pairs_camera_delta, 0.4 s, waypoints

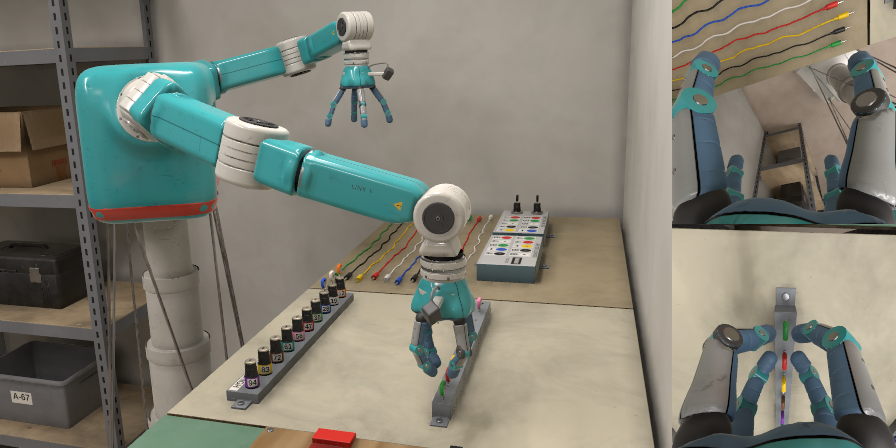R 148 193 988, 4 97 23, -46 -18 87, 24, tips 0 -19 123, 18 0 123, 0 18 123, -18 0 123. L 54 -245 1701, 5 97 23, 13 22 -97, 126, tips 0 73 123, 73 0 123, 0 -73 123, -73 0 123. Base. Camera 498, -5 -97 -23

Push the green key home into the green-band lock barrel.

R: position x=-1 y=+4 z=+1 rotation rx=-0.1 ry=+0.1 rz=-0.2 grip=+1 thumb thumb_x=+0 thumb_y=+0 thumb_z=+0 index index_x=+1 index_y=+0 index_z=+0 middle middle_x=+0 middle_y=+1 middle_z=+0 ring ring_x=+0 ring_y=+0 ring_z=+0 | L: position x=+0 y=+0 z=+0 | base forward=+0 left=+0 turn_left=+0.0
